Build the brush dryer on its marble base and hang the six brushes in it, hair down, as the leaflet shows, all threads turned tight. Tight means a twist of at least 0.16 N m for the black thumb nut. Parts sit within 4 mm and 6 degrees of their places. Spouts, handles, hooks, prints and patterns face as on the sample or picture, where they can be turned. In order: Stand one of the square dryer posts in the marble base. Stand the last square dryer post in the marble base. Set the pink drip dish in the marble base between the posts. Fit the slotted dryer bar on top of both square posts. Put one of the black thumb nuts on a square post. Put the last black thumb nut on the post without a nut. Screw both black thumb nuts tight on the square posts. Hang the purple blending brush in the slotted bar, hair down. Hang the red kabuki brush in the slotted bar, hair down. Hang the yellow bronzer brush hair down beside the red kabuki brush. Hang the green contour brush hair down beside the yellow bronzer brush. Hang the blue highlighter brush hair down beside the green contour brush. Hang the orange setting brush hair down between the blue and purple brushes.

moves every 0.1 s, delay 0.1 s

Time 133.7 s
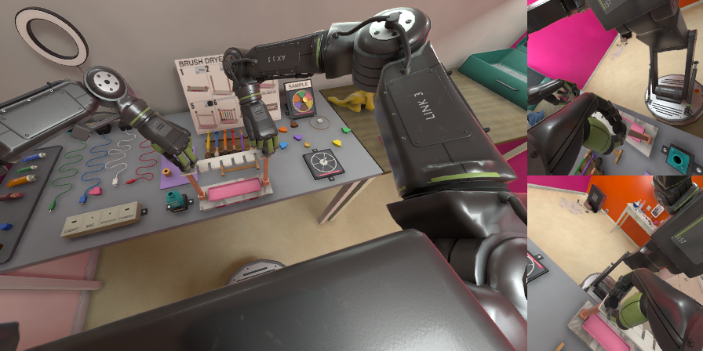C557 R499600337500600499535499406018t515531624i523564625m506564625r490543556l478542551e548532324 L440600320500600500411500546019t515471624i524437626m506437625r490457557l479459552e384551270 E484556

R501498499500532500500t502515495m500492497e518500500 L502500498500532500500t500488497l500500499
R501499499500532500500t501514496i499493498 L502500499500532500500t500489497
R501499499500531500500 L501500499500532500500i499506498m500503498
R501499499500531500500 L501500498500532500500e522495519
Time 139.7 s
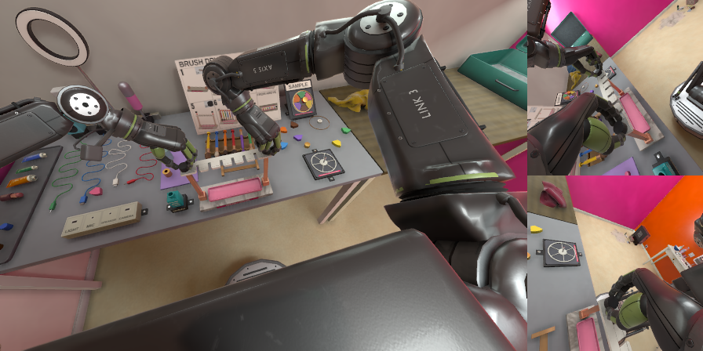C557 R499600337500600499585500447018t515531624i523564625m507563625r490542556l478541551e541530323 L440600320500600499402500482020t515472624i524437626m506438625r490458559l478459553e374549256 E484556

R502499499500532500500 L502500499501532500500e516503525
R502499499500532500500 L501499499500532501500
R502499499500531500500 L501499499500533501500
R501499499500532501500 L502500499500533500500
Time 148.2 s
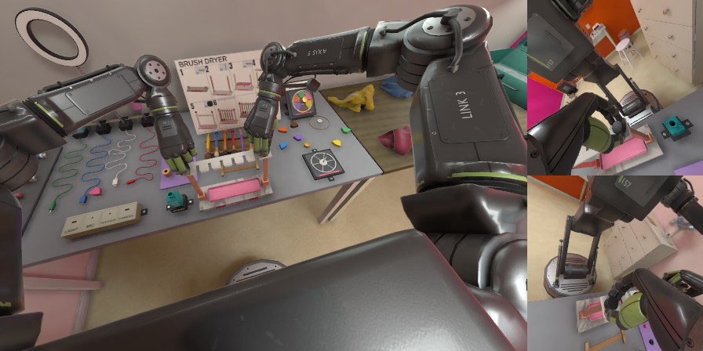C557 R499600337500600499461499408020t516528625i523564626m506564626r490540560l479539554e564531322 L440600320500600500468500595020t515471624i524436625m506436625r490457556l478459551e398548282 E484556

R500498498500497500500t500496500i500505500m500505500 L500498499500496500500t500505500i500495500m500495500
R500498498500483500500t500493500i500508500m500508500r500500502l501500502 L500498499500482500500t500507500i500493500m500494500r500500503l500500502
R500498499500464500500t500496500i500506500m500505500l500500502e468502505 L500498499500464501500t500505500i500495500m500496501r500501504l500501503e480501483
R499498499500454500500i500503500r500500502 L498498499500454501500t500502500r500502507l501502506
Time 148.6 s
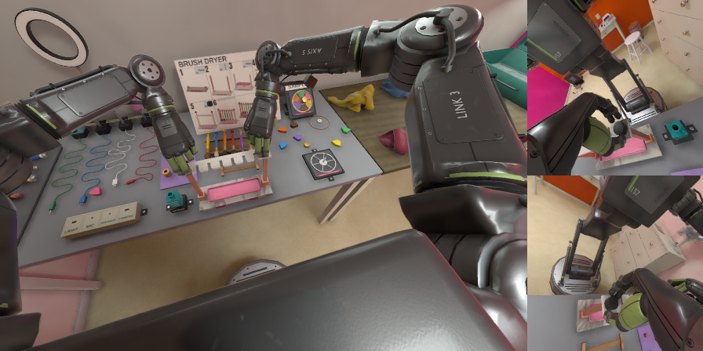C557 R499600336500600500479499402032t515523625i524570626m506570626r490540562l479539557e561531322 L440600320500600500450500587032t515477624i524430625m506430625r490457557l478459552e395548281 E484556

R499498498500451500500r500500502l500500502 L497497498501451500500l500501503e469500472
R499499498500451499500r500500502 L499498498501451499500r500499503l500500502
R500499498500451499500r500500502 L500497499500451500500r500500502l500500502e471496465
R501499499500451500500 L500498499500451500500r500500502
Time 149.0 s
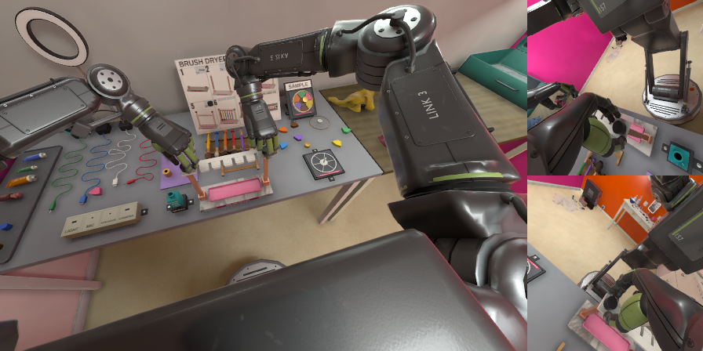C557 R499599337500600499550499413034t515522624i524571626m506571626r490540565l479539559e547531324 L440599320500600500405500532034t515478624i524428625m506429626r490458563l478460556e383548269 E484556

R502499499500452500500e484491496 L501498500500451500500e478491468
R501499499500454500500 L501499500500454500500r500501501l501500502
R501499500500456500500 L501499499501456500500r500501501e488482475
R501499500500460500500 L502499499501459500500
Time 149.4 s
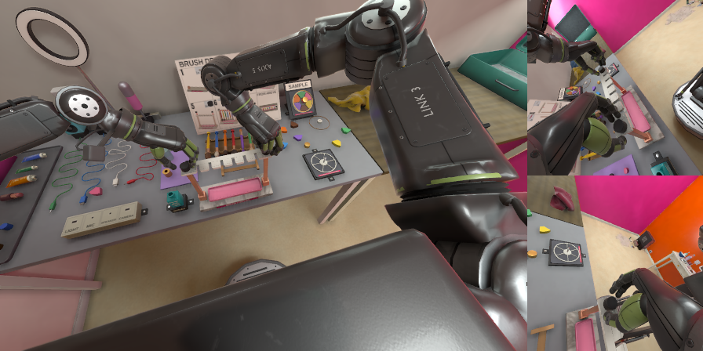C557 R499600337500600499597500474034t515522624i524571626m506571626r490540566l479539559e540527322 L440600320499600500411499455034t515478624i524428625m506429626r490460565l479460559e373542253 E484556

R501499499500464500500 L502498500501463499500l500501501e498479489
R502500499500466500500 L502499500500466499500
R501500499500466501500 L502500499499466500500e501494500
R501500499500465501500 L502500499499465500500e500513505
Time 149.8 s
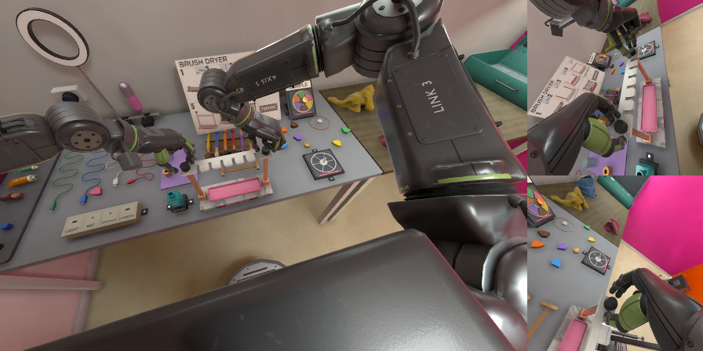C557 R499600337500600499598500521034t515522624i524571626m506571626r490540566l479539559e542524322 L440600320500600500440500420034t515478624i524428625m506429626r490460566l479461560e372536249 E484556

R501500499500464500500 L501500499500463500500e500526509
R501500499500460500500 L501500500500458500500e507521519
R501500499500457500500 L501500500500455500500
R502499499500471500500 L502498500501469500500
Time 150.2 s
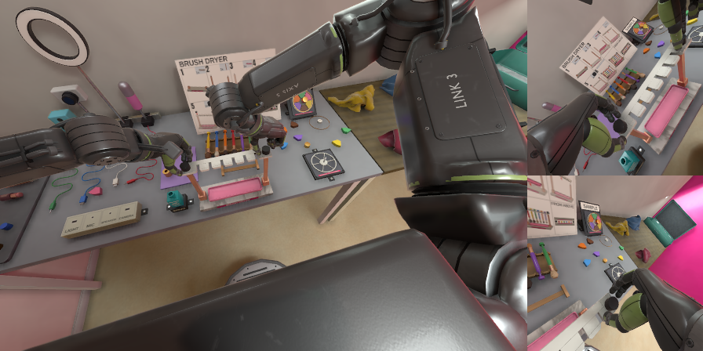C557 R499600337500600499564501577034t515522624i524571626m506571626r490540566l479539559e552520320 L440600320501600499502499400034t515478624i524428625m506429626r490460566l479461560e375543256 E484556

R502499499500489500500 L502498500501488501500
hold
hold
R500499499 L500499499
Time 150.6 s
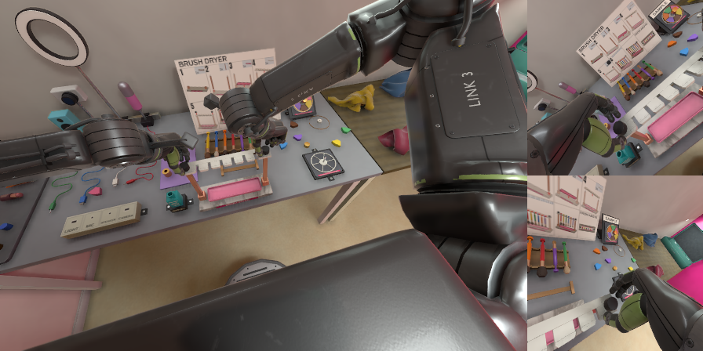C557 R499600337500600499556501583034t515522624i524571626m506571626r490540566l479539559e553520320 L440600320500600500513500401034t515478624i524428625m506429626r490460566l479461560e376543259 E484556

hold
hold
R502499500 L502498499
hold
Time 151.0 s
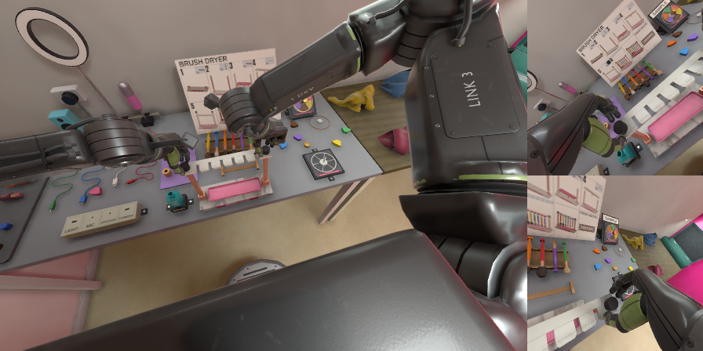C557 R499600337500600499557501582034t515522624i524571626m506571626r490540566l479539559e553520320 L440600320500600500513500401034t515478624i524428625m506429626r490460566l479461560e376543259 E484556

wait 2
Rt500505500i500494500m500494500 L501499499500501500500t500495500i500505500m500506500
R501499499501501501500
R501499499501502501500t500505500i500493500m500494500 L501499499500501500500t500495500i500505500m500506500
R501499499500502500500t500505500i500495500m500495500 L501499499500502500500t500495500i500505500m500505500
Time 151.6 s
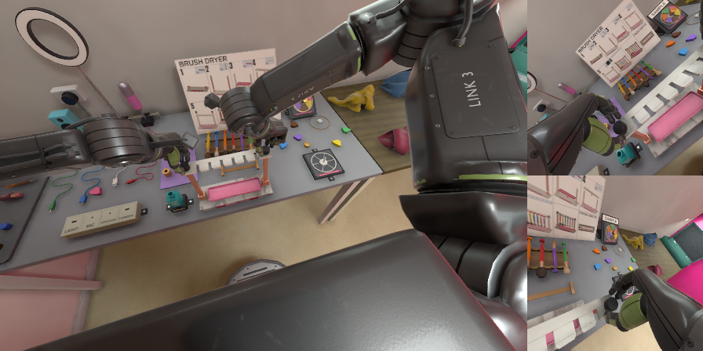C557 R499600337499600500557501582025t515526625i524566626m506566626r490540566l479539559e553520320 L440600320500600500512500401025t515473624i524433625m506434626r490460566l479461560e376543259 E484556

Rt500505500 Lt500496500i500505500
R501499499500504500500t500507498i499496499m500496498 L501499500500504500500t501493498i499504499m500504498l500500499
R501499499500515500500t501519493i498490496m500490495r500500498l500500498e488500501 L501498500500514500500t502479492i498509496m500509495r500499498l501500498
R500499499500526500500t502525490i498487495m499487493r500500497l501500497 L500498499500526500500t503470488i497513495m500513494r500500497l501500497
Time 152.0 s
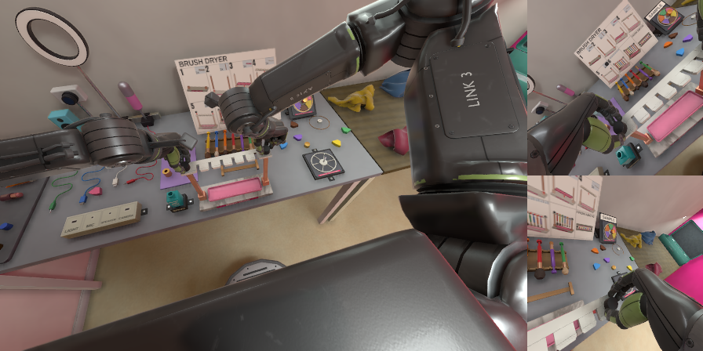C557 R499600337500600499560501580020t515528625i524563626m506564626r490540566l479539559e553520320 L440600320500600500508500400020t515472625i524436626m506437626r490460566l478461560e375543258 E484556

R500499499500531500500t502521492i498490496m499489495 L499498499500532500500t502474490i498513496m500512495r500500497
R500498499500532500500t503522493i498490497m500488495r500500497l501501498 L500498499500532500500t502473489i498514495m499513494r500500497l501500497
R501498499500532500500t503522493i498489497r500500497l500500498 L501498499501532500500t502474489r500500497
R502498499500532500500l500500498 L502498499501533500500t501475490r500500497l501499497
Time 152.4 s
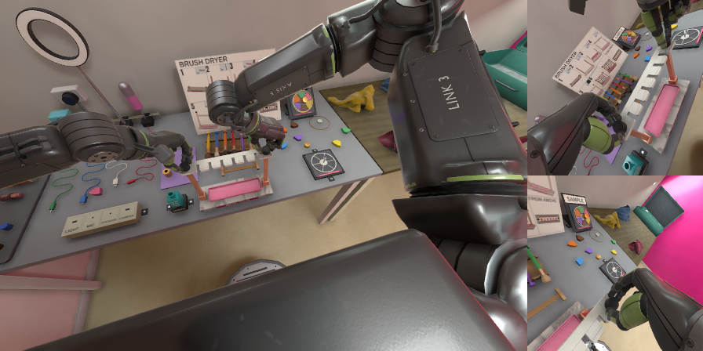C557 R499600337500600499591501542017t515530624i524561625m506563625r490540562l479540556e544523321 L441600320500600499461499408017t516469624i524436625m506438625r490460562l479461556e371544250 E484556

R502499499500532500500t503521493i498490496r500500497l500500498 L501498499500533500500t501477491i498512496m500511495r500500497
R502499500500532500500t503518494i498491497m499490496l500501498e490506501 L501498500500532500500l500500498
R502499500500532500500t503516496i498493498m499491497r500501497l500501498 L502499499500532500500t501479492i498511496r500499497l500500498
R501499499500532500500t503515496i499493498l500501498 L502499499500533500500i498511497m500510496
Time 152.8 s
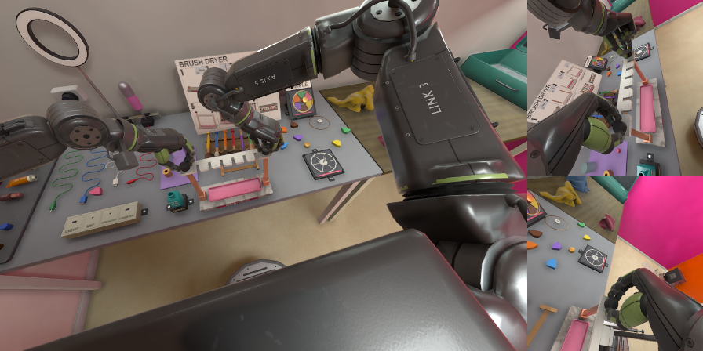C557 R499600337500600499600500501018t515530624i524561625m507563625r490540559l479540553e541526322 L440600320500600499427500432017t516469624i524436625m505438625r491460559l480461553e371545250 E484556

R501499499500532500500t502514496m499492497 L502499498500533500500t500480493l500499499e508507516
R502499499500532500500t502513496i499493498r499501499l500501499 L502499499501533500500r499499499
R502499499500532500500t502511497i499494498m500493497 L502499499501533500500m500509496
R502499499500532501500r499501499 L502499498500533500500t500481494i498510497r499499499l500499499
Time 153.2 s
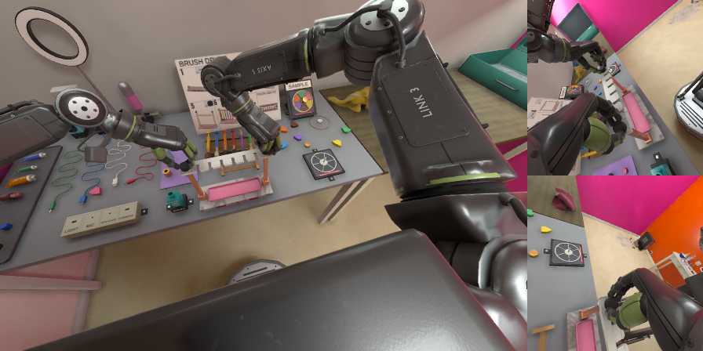C557 R499600337500600499589499454018t515530624i524562626m506563626r490541557l478541551e541529323 L441600320500600500403500474017t516469624i524436625m505438625r490459557l479460552e374548255 E484556

R501499499500532501500r500502499 L502499498500533500500t500482494r500498499
R501499499500532500500t503512497i498494498 L502500499500532500500m501508497e517502524
R501499499500532500500 L502499499500532500500i499509497l500499500
R502499499501532500500 L502499498500533501500t499484495m501505498
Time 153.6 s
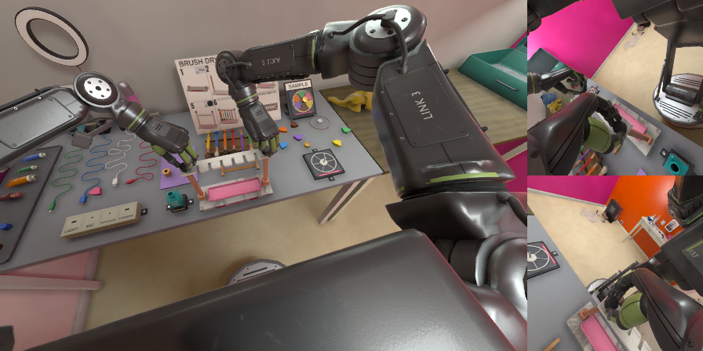C557 R499600337500600499557499418018t514530624i524561625m506564626r490543556l478542551e544532324 L440600320501600500402501522017t515470624i523436625m505439624r490457556l478459551e380551265 E484556

R501499499501532500500t504512497m499491497e516500500 L502500498500533501500t500481494m500507497
R501499499500532500500 L501500498500533500500t500480493i499510497
R500499499500532501500t505513496 L501500498500532500500t499480493e523497522
R500499499500533501500m500490496 L501500498501532501500
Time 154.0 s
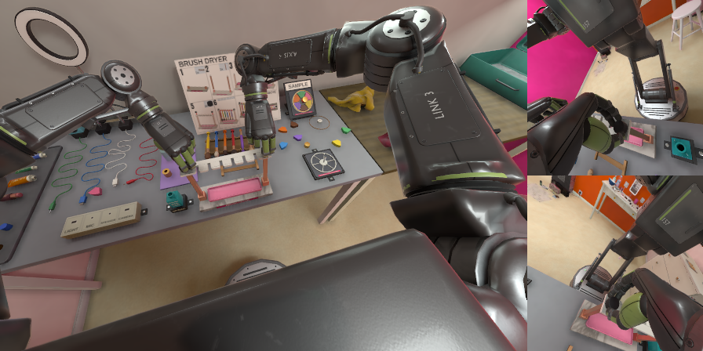C557 R499600337501600499513499401017t515531624i524561625m506565626r490543556l478542551e552532324 L440600320501600500424501565017t516470624i524436625m506439624r490457556l478458551e388552274 E484556

R499499499500533501500m500489496 L501500498501533501500
R499499499500530501500t500512497m500488495 L501500498500531500500
R499499499501519500500e514500498 L501500498500520500500t494480493m500504498e514488510
R498498499m499488495 L500500498
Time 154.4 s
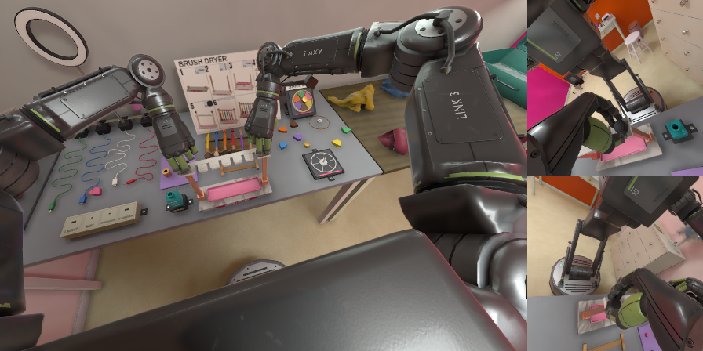C557 R499600337500600499463499407011t518534623i523556624m507563626r490543556l478542551e564531322 L441600320501600499465501594015t514468623i525435625m506443623r490457556l478458551e397549282 E484556

Rt498503499m499493497e498498500 Lt501490497m500502500
Rt497499500i501502501m500496499 Lt507495499i498511497
Rt497498500i501503501r500499502l501499501 Lt508494499i498507498m500502500
Rr500499503l501499502 Lt508494499i499506499m500501500
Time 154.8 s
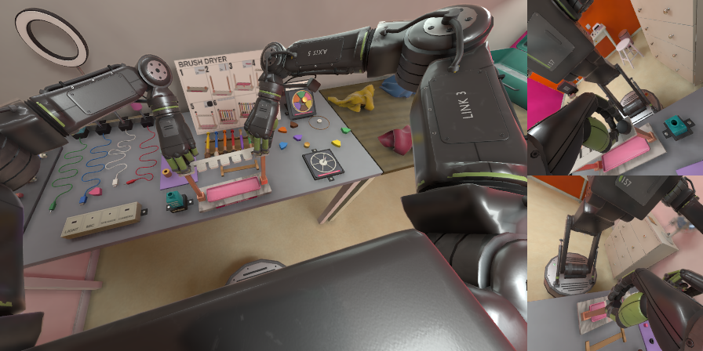C557 R499600337500600499461499408011t518533624i523556624m506562625r490543556l478542551e564531322 L441600320501600500468501595004t508461621i524439625m506445623r490457556l478458551e398548282 E484556

Rt499501500m500496499r500499503l501499503 Lt507497500i499504499m500499501
Rr500499502 Lt507500501i499504499m500498501
R499499498 Lt506501502i499503500m500497502r500500501
Rr500500501 Lt506502502i500502500r500501502l501501501
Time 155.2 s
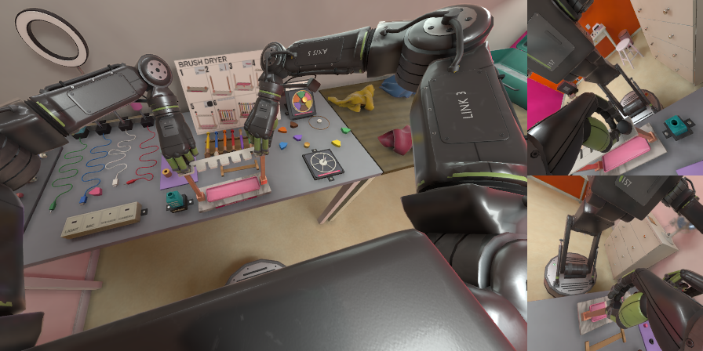C557 R499600337500600499461499408013t516532624i524559624m507561625r490542560l479541554e563531322 L441600320501600500468501595007t509463623i523439625m506443624r490457556l478458551e398548283 E484556

R499499499t499502500r500500501 Lt506502501m500498501r500501503l501501503
Ri500499500 Lt506502501i500501500r500501503l501501503
Rt499501499m500498499l500499501 Lt506503501m500498500r500501503l500501503
R499499499500499500500t500500499i500500501m500499499 L497502499500498501500i500499500m500498500
R499499499500497500500t501500500i500501500m500499500l500500499 L497501499500495501500t505507501i500496500m500494501r500502503l500500502
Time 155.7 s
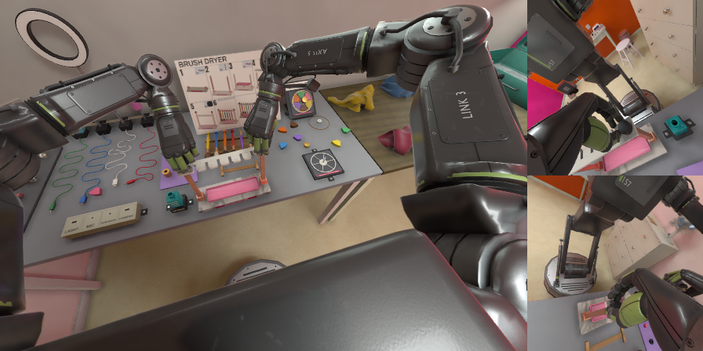C557 R499600337500600499461499408013t516532624i524558625m507561625r490542560l479540555e563531322 L441600320501600500468501595009t510464623i524439626m506442625r490458560l479460554e398548283 E484556

R499498499500496500500t500498501i500503500m500502500l500501499 L497500498500493501500t505511501i500492500m500489501r500501505l500500502
R499497498500495500500t500496500i500505499m500504500 L497499498500492501500t503510501i500491500m500489501r500501505
R499497498500489500500t499490500i500510500m500510499r500500501l500500501 L498499498501483500500t503507500i500494500m500493500r500500502l500500502
R500498498500478500500t499490500i500509501m500509500r500499503l501499503 L499498499501469500500t501503500r500500501
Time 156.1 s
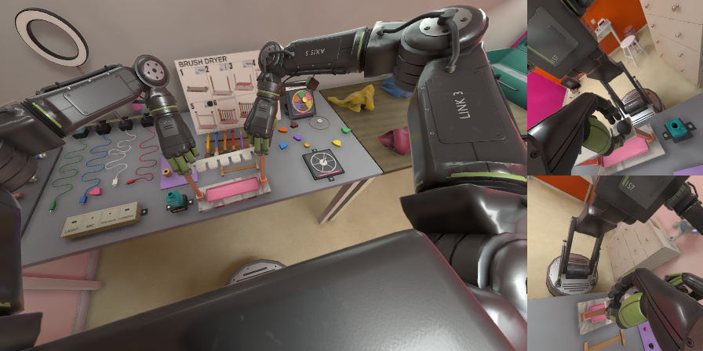C557 R499600337500600499468499405020t516529624i524562624m507564625r490541560l478541554e561531323 L441600320500600499458501591031t515476625i524430626m506430626r490460565l478460557e395548280 E484556

R500499498500471500500t499494500i500507501m500505500r500498503l501498503 L498498499500459500500t500501500e475500479
R499499498500468500500t499499500r500499503l501499503 L498499499500455500500l500500501
R499499499500468500500l500500502 L499500499500454500500l501501502
R500500499500469500500i500501500r500500502 L500500499500455500500e474499470
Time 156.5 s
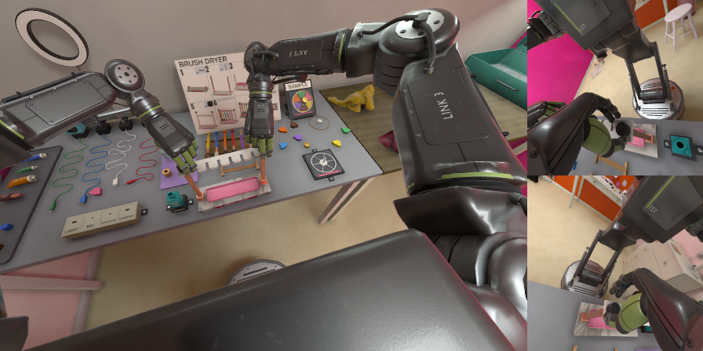C557 R499600336499600499511499401035t515521624i524571625m507571625r490540564l479539558e551533324 L440600320500600500414500550034t515478625i524429626m506429625r490460566l478460558e384549269 E484556

R501501499500469500500t500501500l500500501 L500499499500455500500
R501500499501468500500l500500501e479497499 L500499499500455500500e479492469
R501500498501475500500 L501499499500465500500
R501499499500488499500 L501498499501483499500
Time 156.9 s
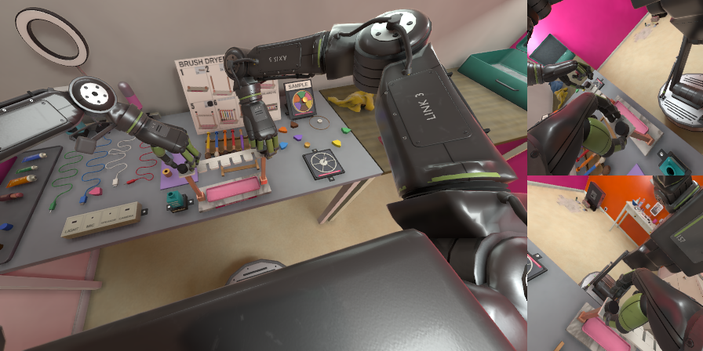C557 R499600337499600499554500416035t515522624i524571625m507571625r490540566l479539559e544531324 L440600320500600499401500487034t515478625i524429626m506429625r490460566l479461560e375545257 E484556

Rt500501500
L502500500500500500500
hold
hold
